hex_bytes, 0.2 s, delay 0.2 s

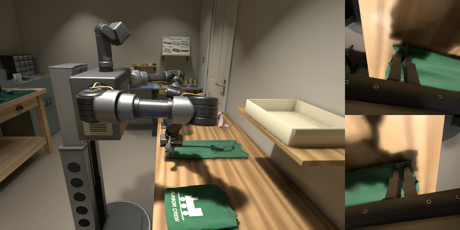R 2 542 879, -3 97 26, -100 -2 -5, 8. L -4 540 1034, 0 97 -26, 100 2 5, 7. Base. Camera 566, 1 34 94, 100 -2 0

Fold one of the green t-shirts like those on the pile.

7CA84D72D7BA800817EF07CC7A972F8607F47E6F65800800800
